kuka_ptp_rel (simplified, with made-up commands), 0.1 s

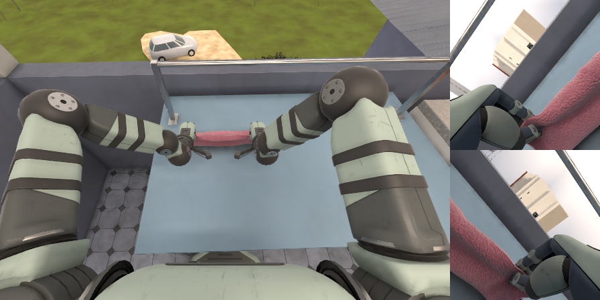R joints 111 0 23 104 28 54 7, 581 -109 875, 42 1 -91, 91 1 42, 0, tips 13 29 104, 18 42 106, 4 40 105, -10 38 100. L joints 103 21 39 105 25 61 -20, 579 126 876, 43 1 -90, -90 -1 -43, 0, tips 13 -27 104, 18 -39 105, 3 -40 106, -9 -35 100. Torso joints 755. Base. Head 0 57. Camera 125 0 1475, 54 0 -84, 0 -100 0

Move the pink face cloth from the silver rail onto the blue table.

R: PTP_REL {A1 -1.34, A2 0.34, A3 0.75, A4 0.91, A5 1.87, A6 2.56, A7 1.01}
L: PTP_REL {A1 -0.63, A2 -0.33, A3 -0.94, A4 1.13, A5 -0.91, A6 2.30, A7 0.28}
